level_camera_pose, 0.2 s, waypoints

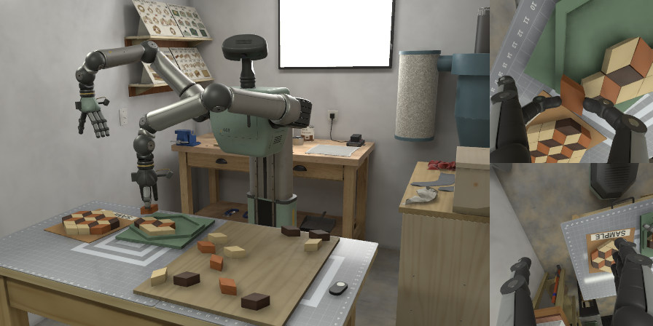R -648 297 1846, 0 100 0, 81 0 -58, 126, tips 0 -75 145, 23 74 147, 0 74 147, -23 74 147. L -368 537 1571, 0 100 -1, 15 -1 -99, 29, tips 0 26 129, 23 -91 139, 0 -21 131, -23 -92 138. Base. Camera 1570, -1 23 97, 100 2 0
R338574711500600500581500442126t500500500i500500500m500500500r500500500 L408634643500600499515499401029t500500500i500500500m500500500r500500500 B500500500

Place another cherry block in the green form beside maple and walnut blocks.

L408636643500600499516499401015t500497499i500497498m500505498r500499500
